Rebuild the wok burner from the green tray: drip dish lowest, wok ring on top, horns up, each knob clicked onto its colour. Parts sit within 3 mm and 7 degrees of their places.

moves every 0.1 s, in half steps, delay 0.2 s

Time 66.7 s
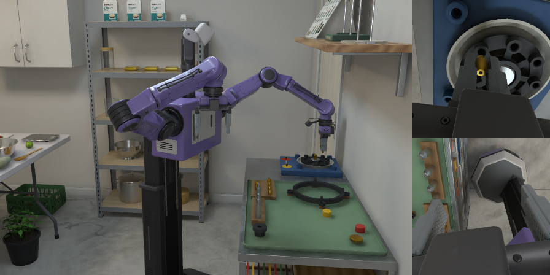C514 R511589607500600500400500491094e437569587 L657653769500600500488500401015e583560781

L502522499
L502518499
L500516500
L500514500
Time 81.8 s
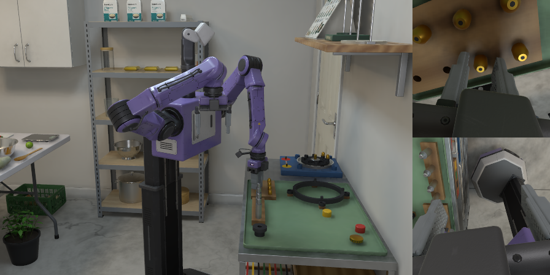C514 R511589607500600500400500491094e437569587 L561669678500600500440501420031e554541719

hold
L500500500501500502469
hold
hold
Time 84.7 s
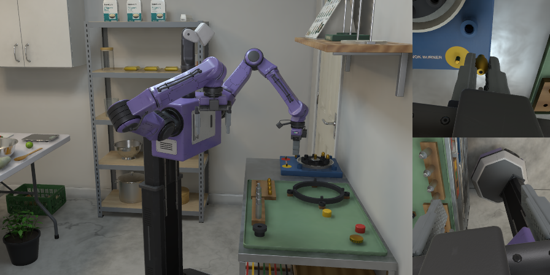C514 R511589607500600500400500491094e437569587 L617649741499600500472499404016e566537776

L589494599502484499500e525538532
L585504597502486499500e530544525
L578516587502488499500e532548521
L565526572502492499500
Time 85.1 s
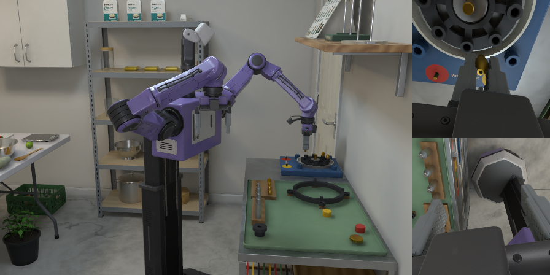C514 R511589607500600500400500491094e437569587 L633647758499600500481499402016e570544784

L548526554502494499500
L532520536
L519512521
L509504509500498497500
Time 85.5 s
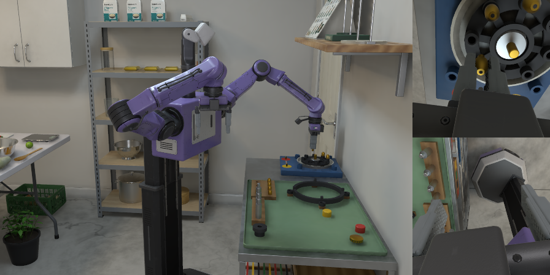C514 R511589607500600500400500491094e437569587 L645651772499600500487500401016e575552787

hold
hold
hold
L499512498
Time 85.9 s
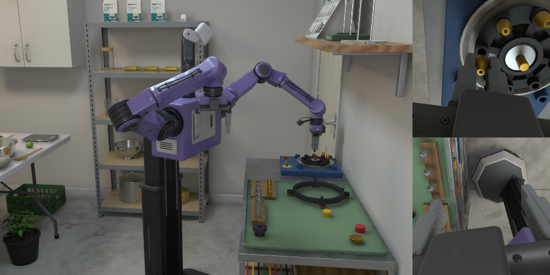C514 R511589607500600500400500491094e437569587 L647653775500600500488500401016e577554787

L499522498
L499526498
L500522500
L500518500
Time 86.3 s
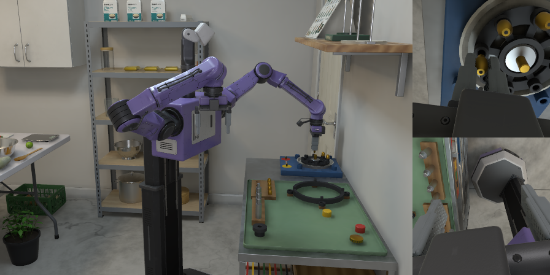C514 R511589607500600500400500491094e437569587 L647654774500600500488500401016e577555787

L498516501
L500512500
L500510500
hold
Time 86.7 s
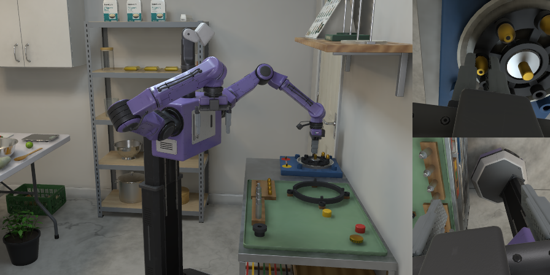C514 R511589607500600500400500491094e437569587 L647658774500600500488500401016e578557787

hold
hold
L500502500500500500511
hold
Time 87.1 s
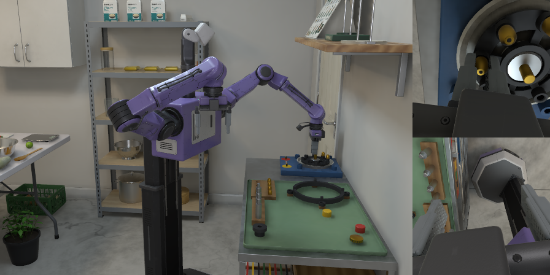C514 R511589607500600500400500491094e437569587 L647659774500600500488500401016e579557786

hold
hold
L500494500
L500486500
L500478500
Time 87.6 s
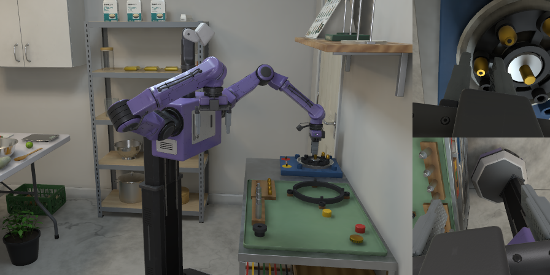C514 R511589607500600500400500491094e437569587 L647660774500600500488500401027e579557786

L498470501
L493466493500502500500
L478466479
L459470455500506500504e475464496
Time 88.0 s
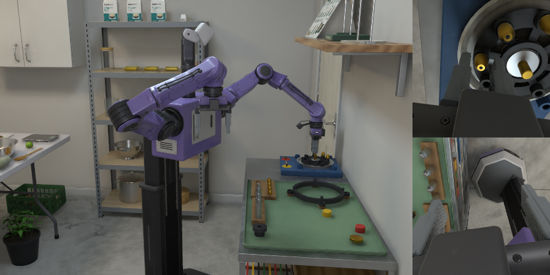C514 R511589607500600500400500491094e437569587 L647656774500600500488500401027e578556787

L439474433500508500500e468454489
L425480418501510502500e467452481
L418486411501510502500
L414492409500512500500
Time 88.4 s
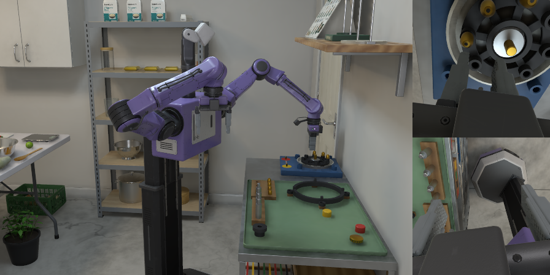C514 R511589607500600500400500491094e437569587 L641651768500600500485500401031e573549786

L413498407498514501500
L413502407498514501500
L413504407498514501500e482470461
L414508409500514500500e485474457
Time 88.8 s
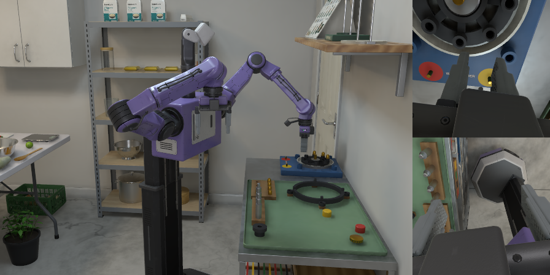C514 R511589607500600500400500491094e437569587 L626649752500600501478501402031e568540780

L416510408498514501500e488478452
L416514408498514501500e491482445
L416518408498514501500e494486439
L414524409498514501500e496490432
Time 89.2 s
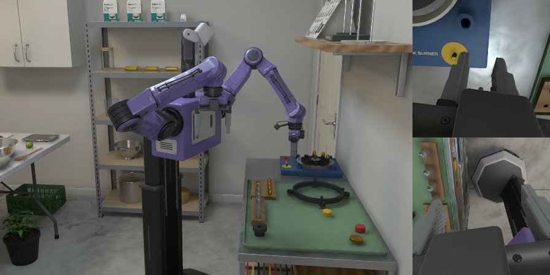C514 R511589607500600500400500491094e437569587 L610650735501600501470501405031e564535771

L416526408498514501500e497494426
L417530409498512501500e498500421
L419532413498512501500e496504417
L428532421498510501500e495508420
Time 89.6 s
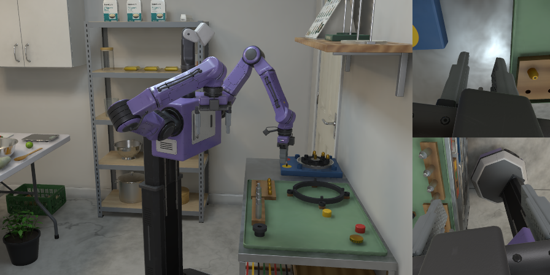C514 R511589607500600500400500491094e437569587 L595654719500600501462501408031e563532759

L439528433e493510431
L454522449498504501500
L469516466498504501500
L483508480
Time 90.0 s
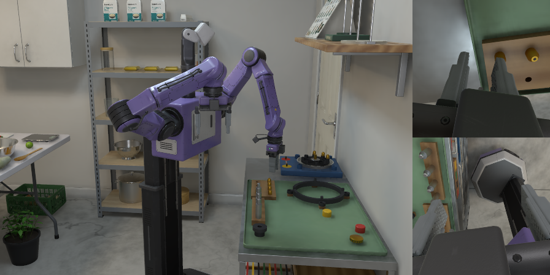C514 R511589607500600500400500491094e437569587 L582659705500600501456501410031e561533744

L493504490
hold
hold
hold
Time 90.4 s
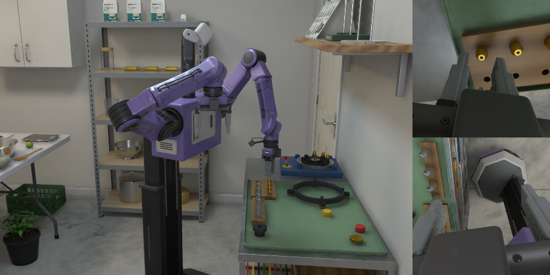C514 R511589607500600500400500491094e437569587 L578661700500600500455500411031e561534739

L498510501
L498520501
L498528501500498500500
L498532501
L498532501
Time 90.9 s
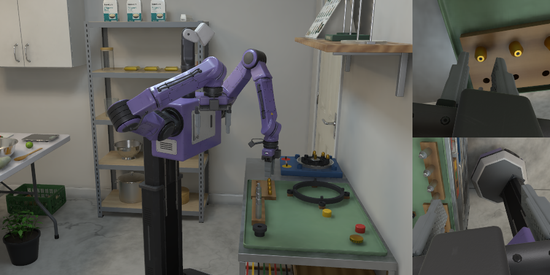C514 R511589607500600500400500491094e437569587 L577663700500600500455500411031e561535738

L500530500
L500520500
hold
hold
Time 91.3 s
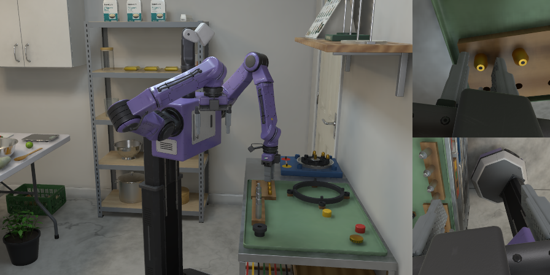C514 R511589607500600500400500491094e437569587 L577669700500600500455500411031e563538734

L500500500
L500500500500500500469
hold
hold
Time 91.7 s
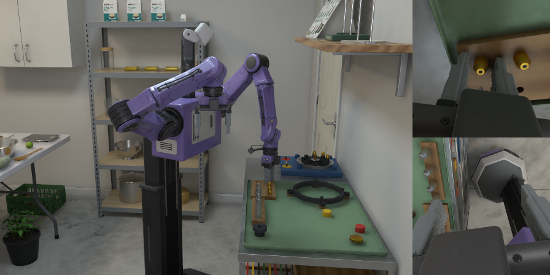C514 R511589607500600500400500491094e437569587 L577670700500600500455500411031e563539733

hold
hold
L500492500
L500484500
L500472500
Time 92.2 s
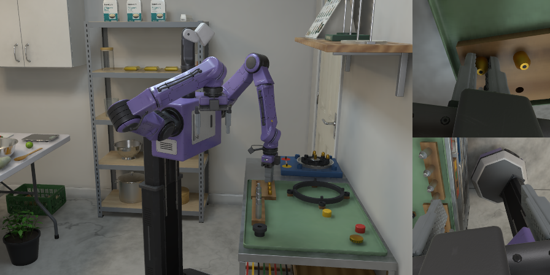C514 R511589607500600500400500491094e437569587 L577670700500600500455500411015e563539733

L502466503
L515462511500498500500
L533460523500496500500
L561460538500494500500
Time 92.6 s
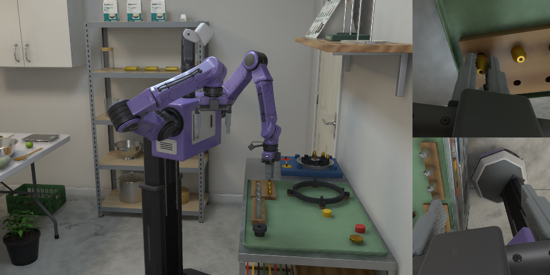C514 R511589607500600500400500491094e437569587 L578665701500600500455500411015e562536736

L582462550500490500500
L596464560500488500500e525504580
L602466565500486500500
L605470566502486499500
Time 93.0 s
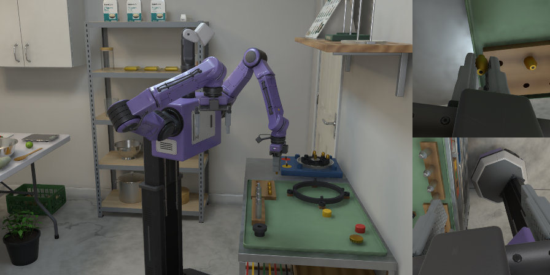C514 R511589607500600500400500491094e437569587 L589658707500600500460499409015e563534747

L605476566502484499500
L606480565502484499500
L606482565502484499500
L608486566502484499500e529532541
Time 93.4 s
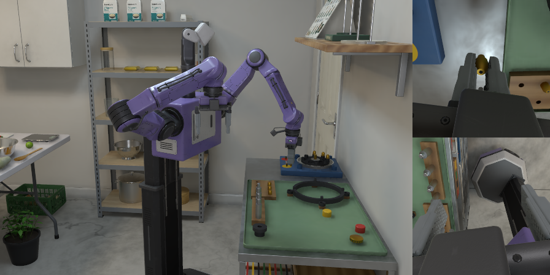C514 R511589607500600500400500491094e437569587 L607653719500600499468499405015e568536760

L606492567500484500500e532536536
L606496567500484500500e535542529
L606500567500486497500e537544521
L604504564500488497500
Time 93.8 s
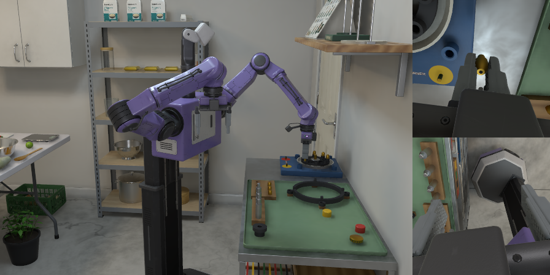C514 R511589607500600500400500491094e437569587 L627650731499600500478499403015e573541767

L599508560500488497500
L586510552502490499500
L569510542502492499500
L548506527
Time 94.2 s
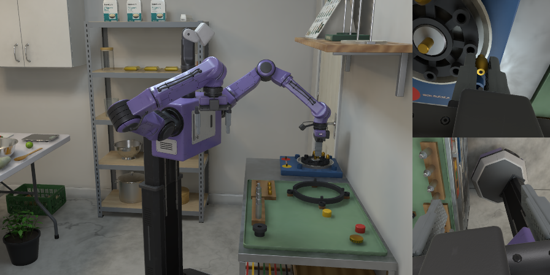C514 R511589607500600500400500491094e437569587 L645651742500600500486500401015e579550771

L531504517
hold
L505500504
hold
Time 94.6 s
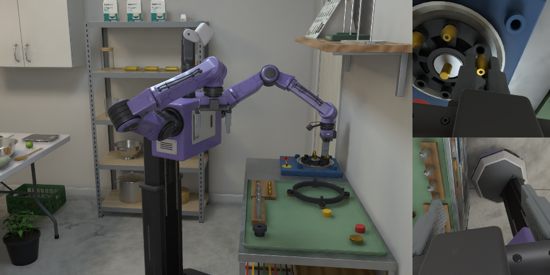C514 R511589607500600500400500491094e437569587 L654653747500600500488500401015e584556770

hold
L500512500
L500522500
L501526502
L501522502
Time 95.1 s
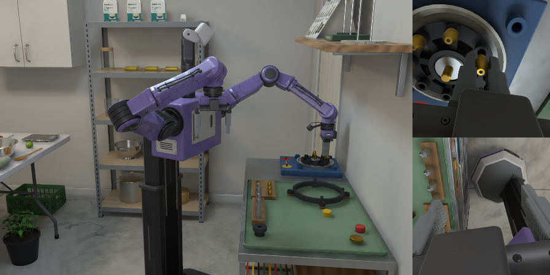C514 R511589607500600500400500491094e437569587 L654654748500600500488500401015e584557770

L503518500
L501516502
L501516502
L501510502
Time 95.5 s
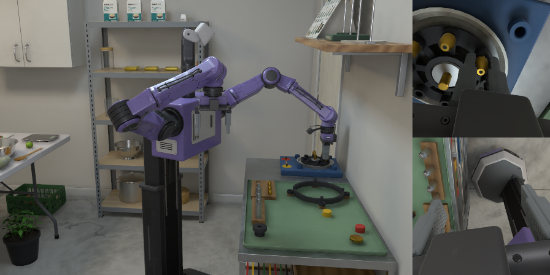C514 R511589607500600500400500491094e437569587 L654658748500600500488500401015e585559770

hold
L500502500
hold
hold
hold
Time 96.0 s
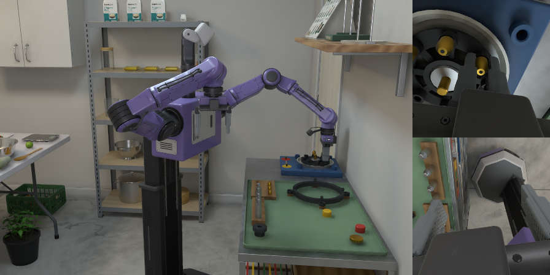C514 R511589607500600500400500491094e437569587 L654659748500600500488500401015e586560769

L500502500500500500512
hold
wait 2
L500498500
L500492500
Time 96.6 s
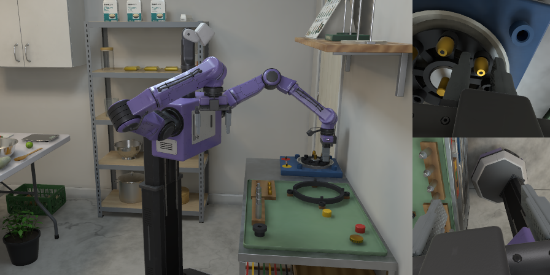C514 R511589607500600500400500491094e437569587 L654660748500600500488500401027e586560769

L500482500
L500474500
L496466498
L484464487500502500500
L466466472500506500504e479466508
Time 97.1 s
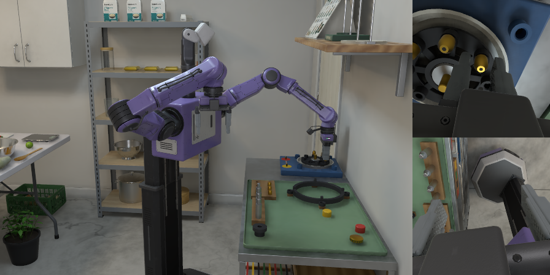C514 R511589607500600500400500491094e437569587 L654657748500600500488500401027e585559770

L443472450500510500500
L424478434500514500500
L410484424500516500500
L405490420498518501500
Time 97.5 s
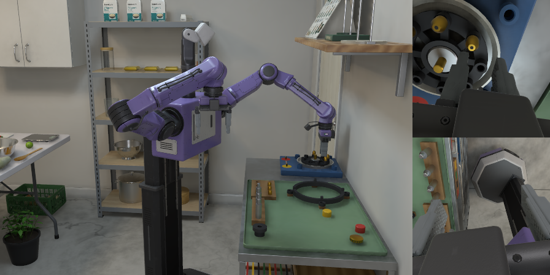C514 R511589607500600500400500491094e437569587 L649651743500600500485500401031e582553770

L404494418500520503500
L405496417500520503500e473466472
L404498416500522500500e474470470
L404500416500522500500
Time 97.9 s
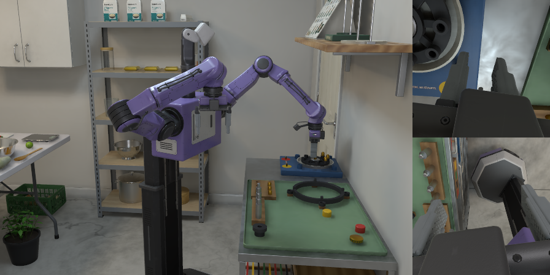C514 R511589607500600500400500491094e437569587 L633649729501600500474500403031e576544766

L403502417498522501500
L404504418500522503500
L405506417498524501500
L405510417498524501500
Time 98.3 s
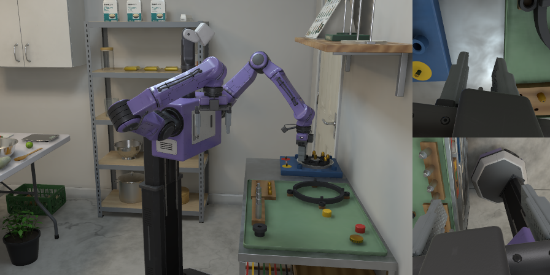C514 R511589607500600500400500491094e437569587 L615649714501600500462500408031e571539760

L405512417500524500500e484492445
L404516418500524500500
L405518417498522501500
L405522417498522501500
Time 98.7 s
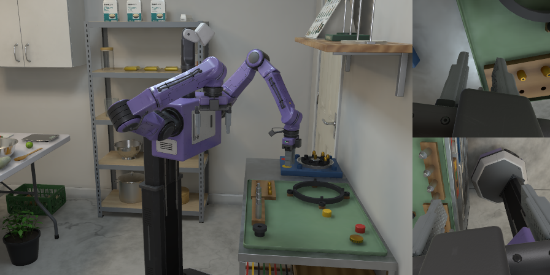C514 R511589607500600500400500491094e437569587 L598650700501600500448500414031e567536750

L407524419500520503500
L407526419498520501500
L409528422498518501500
L414528426498516501500
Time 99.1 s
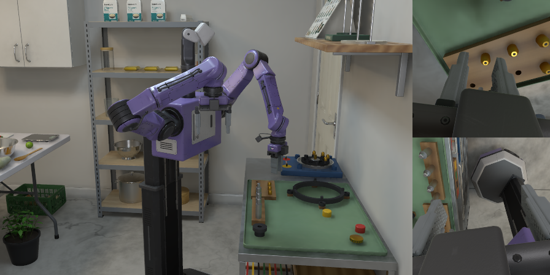C514 R511589607500600500400500491094e437569587 L581654685501600500437500422031e563536737

L426526437498512501500
L440522446498510501500e484520453
L459516463
L474510477500504500500
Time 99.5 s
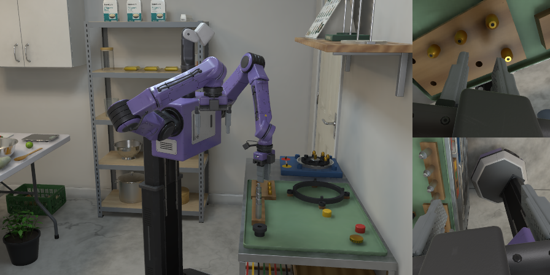C514 R511589607500600500400500491094e437569587 L565659672500600500429500429031e557539724

L488504489
hold
hold
L500500500
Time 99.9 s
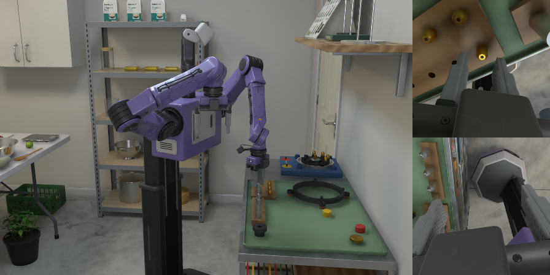C514 R511589607500600500400500491094e437569587 L560661667500600500427500431031e555541719

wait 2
L502508499
L502518499
L503528500
L501532502
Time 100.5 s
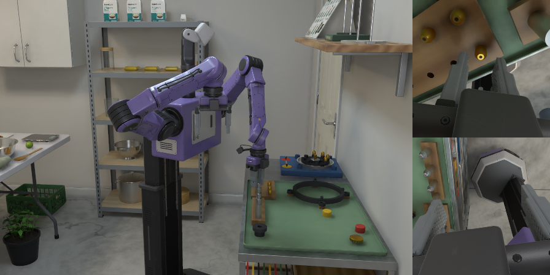C514 R511589607500600500400500491094e437569587 L559662666500600500427500431031e555541719

L500532500
L500530500
L500522500
hold
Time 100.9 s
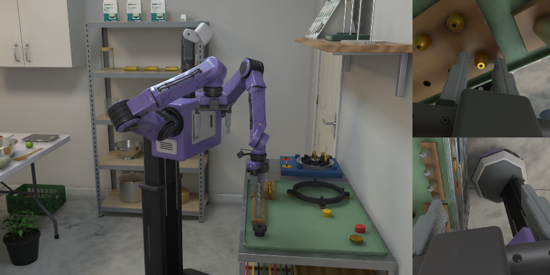C514 R511589607500600500400500491094e437569587 L560667666500600500427500431031e556544716

hold
hold
L500500500500500500469
hold
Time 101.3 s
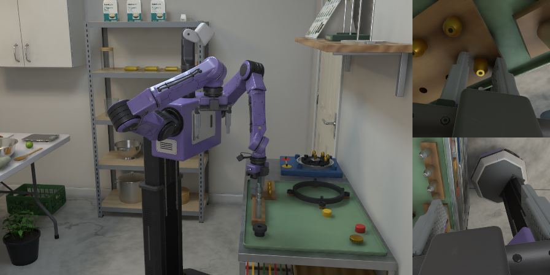C514 R511589607500600500400500491094e437569587 L560670666500600500427500431031e556546714

L500500500
hold
L500498500
L500492500
L500484500
